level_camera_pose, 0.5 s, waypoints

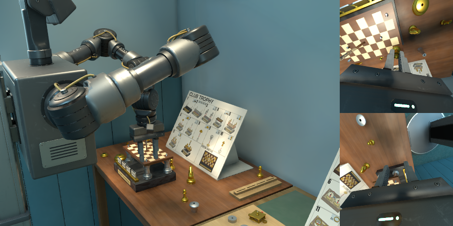R -96 503 1113, 0 100 0, -90 0 -43, 40. L -124 525 1413, 0 100 0, -1 0 100, 13. Base. Camera 674, -1 30 95, 100 4 0
R476626528500600500410500457040 L469631603500600500499500600013 B500500500

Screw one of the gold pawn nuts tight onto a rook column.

L469633603500600500499500600000
